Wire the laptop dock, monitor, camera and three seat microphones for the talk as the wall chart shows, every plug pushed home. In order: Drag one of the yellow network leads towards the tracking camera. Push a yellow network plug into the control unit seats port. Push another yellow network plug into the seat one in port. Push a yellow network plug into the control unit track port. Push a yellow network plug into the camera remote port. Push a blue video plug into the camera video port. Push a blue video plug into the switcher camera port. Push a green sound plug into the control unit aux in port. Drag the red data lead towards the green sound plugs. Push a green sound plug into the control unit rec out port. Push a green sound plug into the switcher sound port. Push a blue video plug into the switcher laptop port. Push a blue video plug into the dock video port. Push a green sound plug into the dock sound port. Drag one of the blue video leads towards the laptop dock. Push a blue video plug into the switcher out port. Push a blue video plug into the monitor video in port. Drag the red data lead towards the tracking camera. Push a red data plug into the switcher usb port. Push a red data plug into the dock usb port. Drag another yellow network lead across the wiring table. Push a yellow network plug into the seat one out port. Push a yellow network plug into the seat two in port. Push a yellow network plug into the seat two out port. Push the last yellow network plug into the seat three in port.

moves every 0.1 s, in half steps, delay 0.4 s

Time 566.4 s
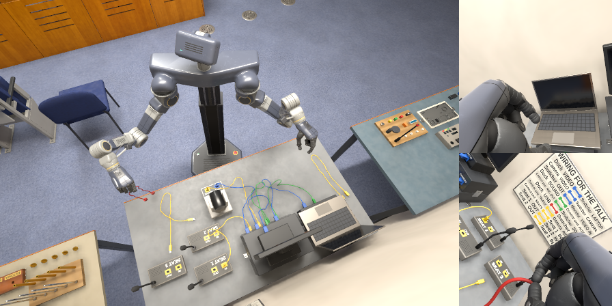C565 R387763329507592463570469436000t517538607i519552608m506545562r490543556l478542551e370784408 L590750373504588453425534557017t515476624i516431625m506456574r490460566l479461559e583785441

R516410534490500496500e481454486
R515410533488500496500e482450488
R515410533488500498500
R515412533488500498500
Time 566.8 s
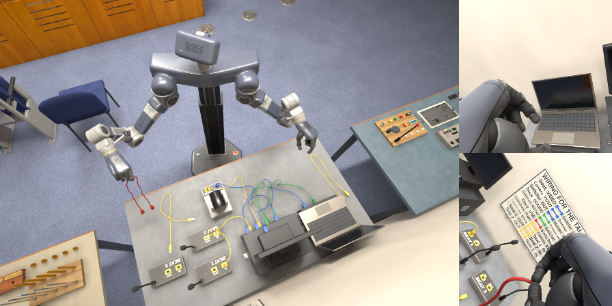C565 R390746335508589456570463439000t517538607i519552608m506545562r490543556l478542551e368778406 L590750373504588453425534557017t515476624i516431625m506456574r490460566l479461559e583785441

R513428527490500497500
R510448520493500499500
R504472511
hold
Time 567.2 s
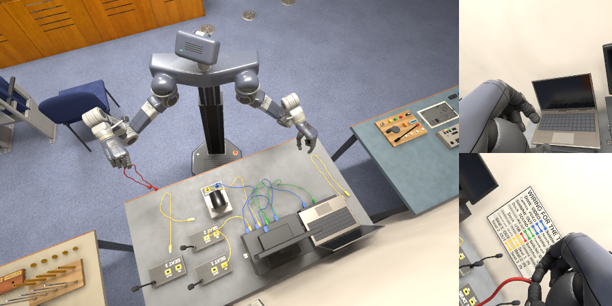C565 R393726341510585448569457442000t517538607i519552608m506545562r490543556l478542551e364767402 L590750373504588453425534557017t515476624i516431625m506456574r490460566l479461559e583785441

hold
hold
hold
hold
